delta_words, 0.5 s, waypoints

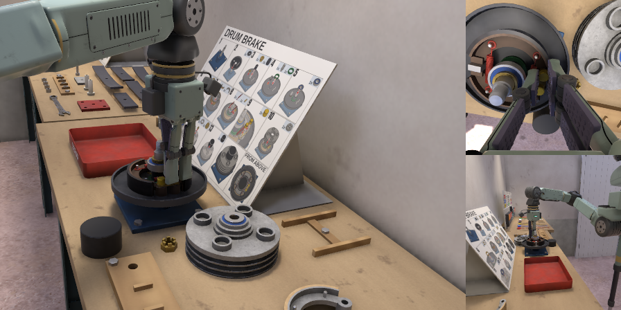R -73 316 680, 3 100 -1, 65 -3 -76, 11. Base. Camera 410, 3 39 92, 100 -7 0

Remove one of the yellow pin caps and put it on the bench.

R down 2 away 1 tipnear 4 tipright 2 close 10 B500500500
